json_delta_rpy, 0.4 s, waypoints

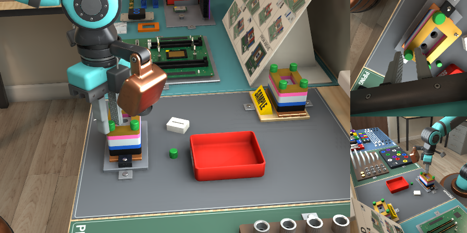R 509 224 83, 0 0 -100, 29 96 0, 22. Camera 851 -328 506, -31 78 -55, 94 35 -3

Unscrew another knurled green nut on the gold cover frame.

{"arm": {"position": {"x": -0.3, "y": 0.5, "z": -0.2}, "rotation": {"roll": 0.0, "pitch": -0.4, "yaw": -58.9}}}
